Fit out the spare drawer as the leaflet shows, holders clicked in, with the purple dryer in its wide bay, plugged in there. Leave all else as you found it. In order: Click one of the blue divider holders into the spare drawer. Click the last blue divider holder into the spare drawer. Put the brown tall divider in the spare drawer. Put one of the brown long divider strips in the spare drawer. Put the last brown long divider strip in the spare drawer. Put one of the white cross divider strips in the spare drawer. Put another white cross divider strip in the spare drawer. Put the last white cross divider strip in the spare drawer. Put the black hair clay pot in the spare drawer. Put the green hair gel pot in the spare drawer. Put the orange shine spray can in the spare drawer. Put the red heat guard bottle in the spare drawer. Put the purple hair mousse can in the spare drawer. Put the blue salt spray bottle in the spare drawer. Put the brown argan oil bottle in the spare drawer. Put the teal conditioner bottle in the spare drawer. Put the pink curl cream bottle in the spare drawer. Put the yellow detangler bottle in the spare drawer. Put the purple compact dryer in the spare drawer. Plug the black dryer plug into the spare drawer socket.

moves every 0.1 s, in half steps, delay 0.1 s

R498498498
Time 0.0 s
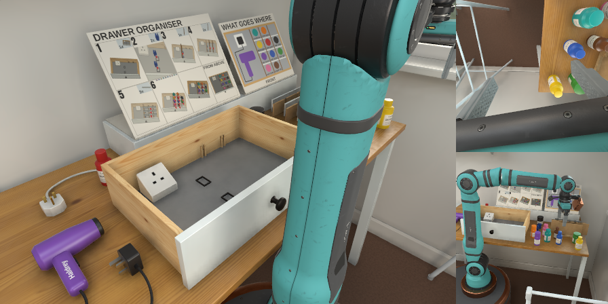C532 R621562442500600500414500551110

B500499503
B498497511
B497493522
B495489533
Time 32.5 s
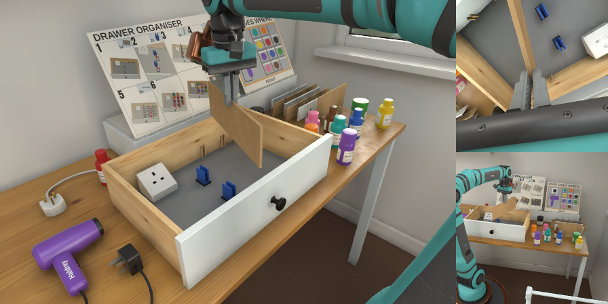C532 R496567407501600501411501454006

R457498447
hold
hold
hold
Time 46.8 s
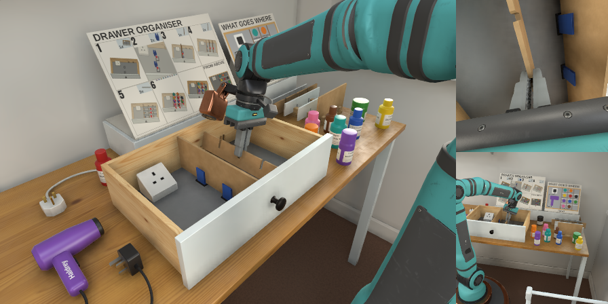C532 R505604414487598487430482431006

R495518491525500476500
R499530494
R500540498
R502542498
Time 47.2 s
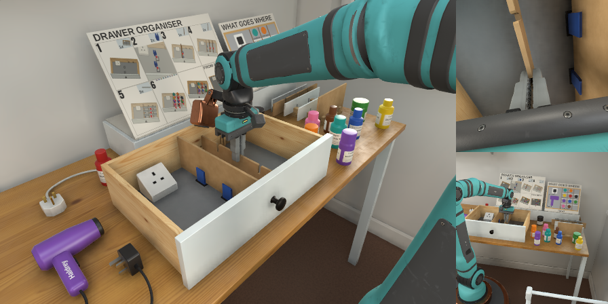C532 R504608413500600499429499429006

R502530498
hold
hold
hold
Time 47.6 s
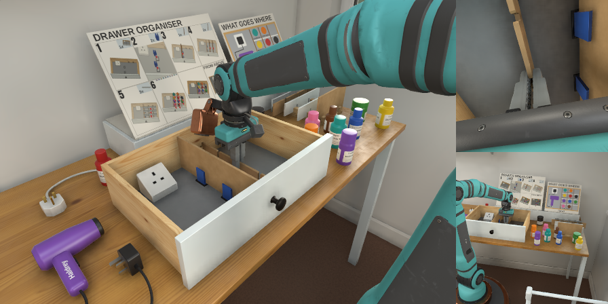C532 R504612413500600500429500429006

R500506498500500500520
hold
hold
hold
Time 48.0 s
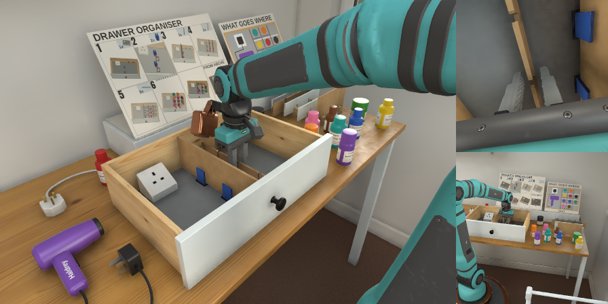C532 R504613413500600500429500429026

R502492498
R502472500
R504446502
R510408517
R520382538500504500503
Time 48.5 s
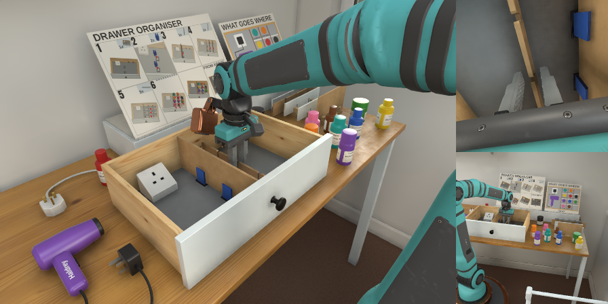C532 R504608413500600500429500429026

R537382572500524500500
R554402604500544500500
R567438630500558500500
R575466647500562500503
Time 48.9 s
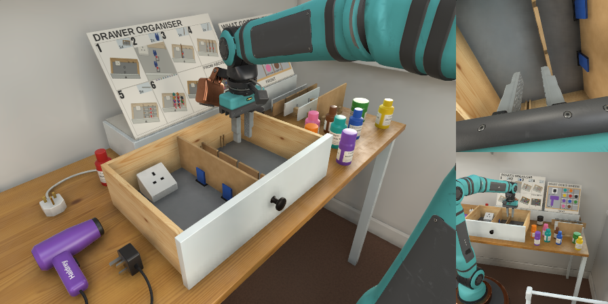C532 R510591425500600500420500440029

R579484653500562500500
R582494655500562498500
R582498655502560498500
R582500657502560498505
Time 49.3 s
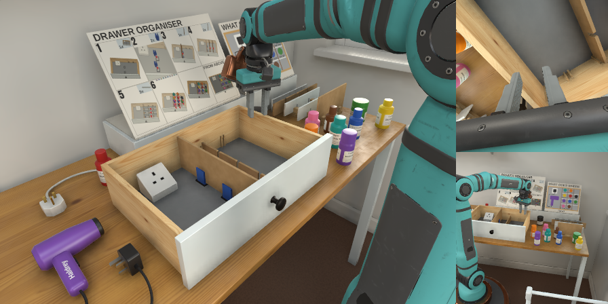C532 R522588448499600499405499470032

R582500657502560498500
R582500657500560498500
R582500657500560498500
R582500657500560498504
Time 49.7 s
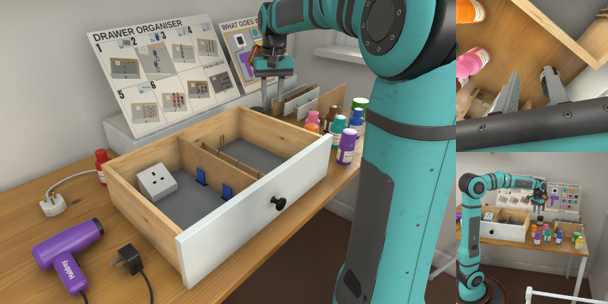C532 R534588473499600499400499502037

R580500657502560498500
R580500657502560498500
R580500657502560498500
R580502657502560498504
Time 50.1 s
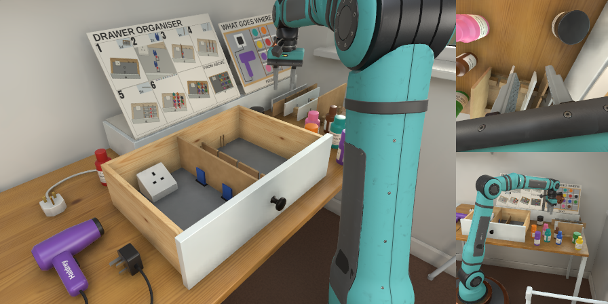C532 R547588497500600500406500534041

R579502653500558500500
R575502647500556500500
R564500623500548500500
R548500595502538498500
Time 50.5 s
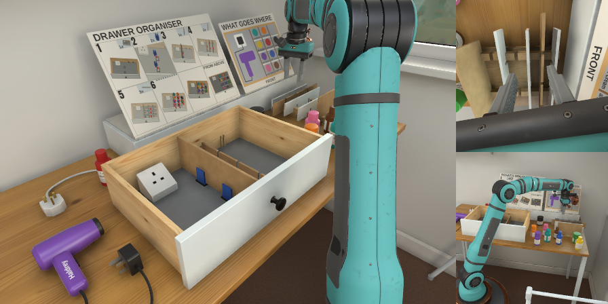C532 R560588521499600499421500561045

R528498557
R513498528502512498500
hold
hold
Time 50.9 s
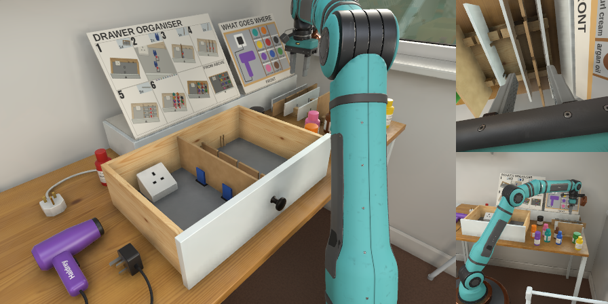C532 R565589531500600500430500571045

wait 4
R498496498
hold
R496494498
hold
R498496498
hold
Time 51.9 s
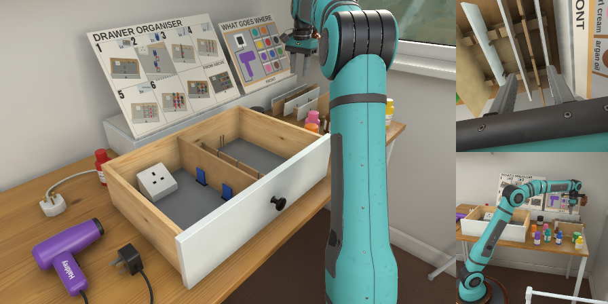C532 R564589531500600500430500571045

hold
R498516498500500500493
R498536498500500500478
R498566498
R500586500
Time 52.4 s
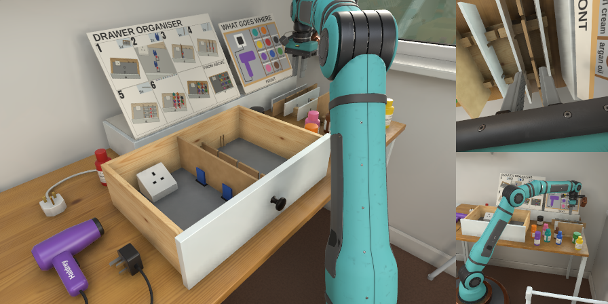C532 R564593531500600500430500571023

R500590498
R500584498
R498570498
R498556498500500500497
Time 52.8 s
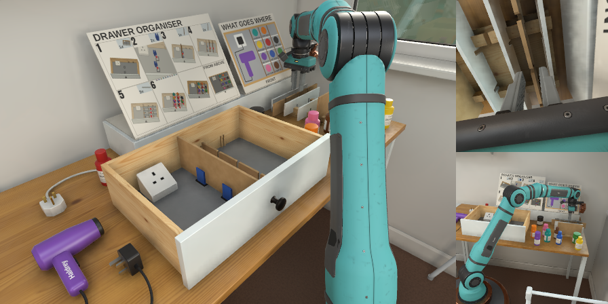C532 R565607531500600500430500571023

R498536498
R498520498500500500479
hold
hold
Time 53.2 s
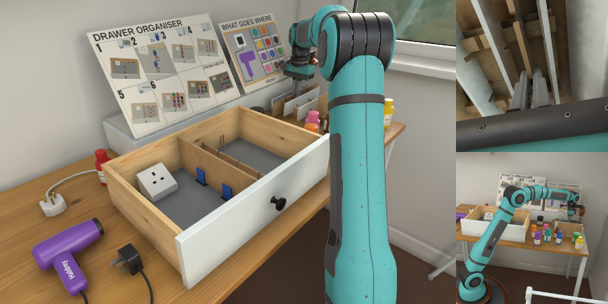C532 R565612531500600500430500571006

hold
R500496498
R500478498
R500452498
R498416498
R497390494
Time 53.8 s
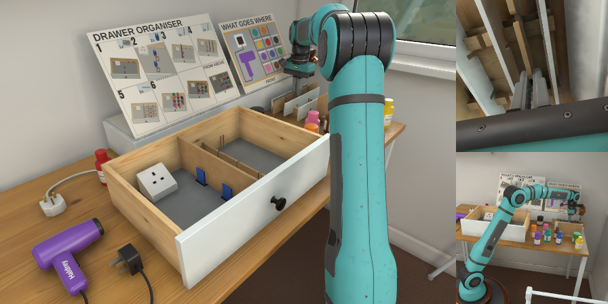C532 R565607531500600500430500571006

R492372481
R482366460500496500500
R468384424500482500500
R453412391500464500500
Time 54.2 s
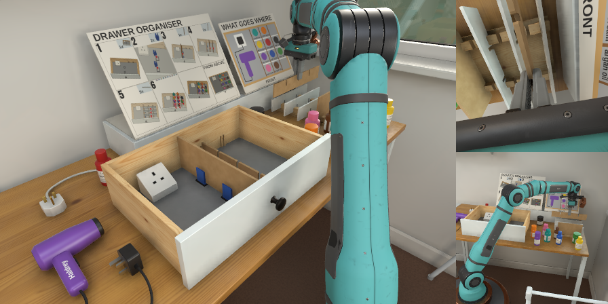C532 R562587527500600500428500569006

R442444365500448500500
R435466353500438500500
R433480346500436500500
R434490344500438500500
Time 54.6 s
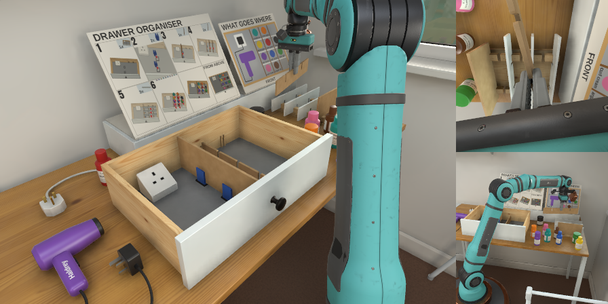C532 R553581505500600500410500545006

R432494342500440500500
R432496342500442500500
R432498342498442500500
R434498344498442500500
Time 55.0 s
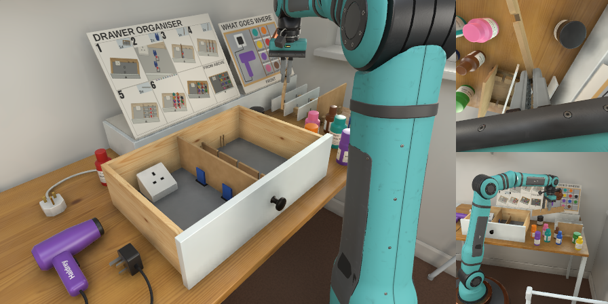C532 R542580481501600501401501513006

R434498344498442502500
R432496342500442502500
R434496342500444502500
R434496344500444500500
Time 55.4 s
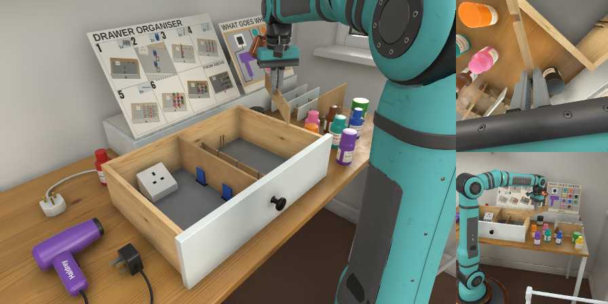C532 R531580457500600501402501482006

R435498347498444500500
R437498355498446502500
R448498378498456502500
R460498405500466502500
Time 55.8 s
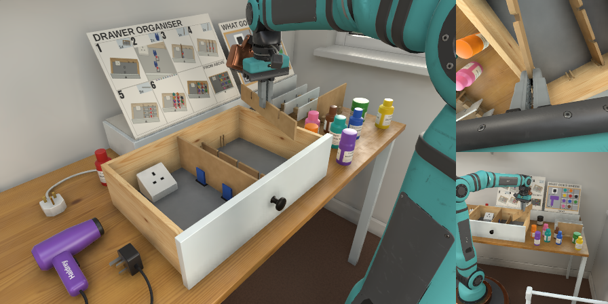C532 R521580434501600500411501454006

R476498441
hold
R495496487498496500500
hold
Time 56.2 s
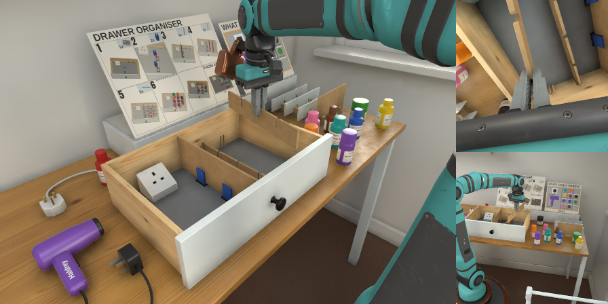C532 R518580427500600500416500446006

hold
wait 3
R502498500
hold
R502498498
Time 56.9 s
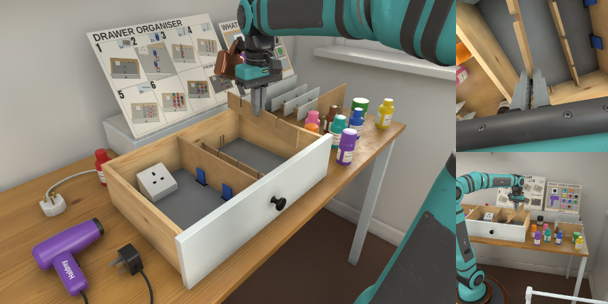C532 R518580427500600500416500446006

R502498498
hold
hold
R498516496509500489500
R495538493516498478500
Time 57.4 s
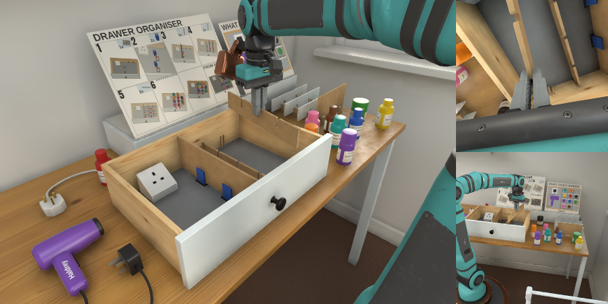C532 R518581427501600500416501446006

R493560491528492467500
R493572491534482459500
R493574491539472456500
R495572491537466456500
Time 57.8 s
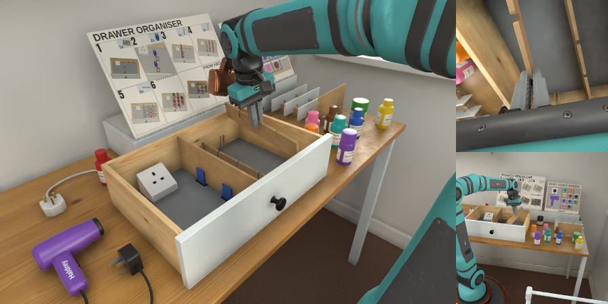C532 R517591426521596517423527442006

R497564492530472465500
R499554494519480476500
R500540496
R500530496
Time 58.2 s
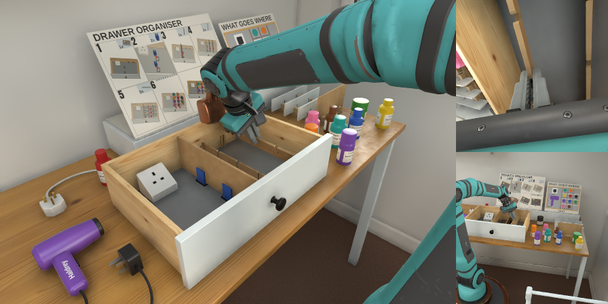C532 R516601425533589532437546438006

R500518496502498498500
R499510494500498500500
R497506494495500506500
R498506496491500511500
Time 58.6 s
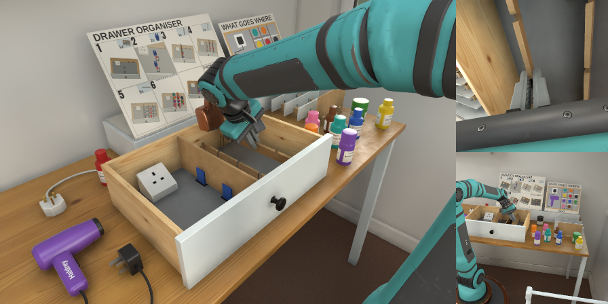C532 R516603425533588533438547437006

R502504498480502522500
R508502503471500531500
R511502507464500536500
R513504509460500538500
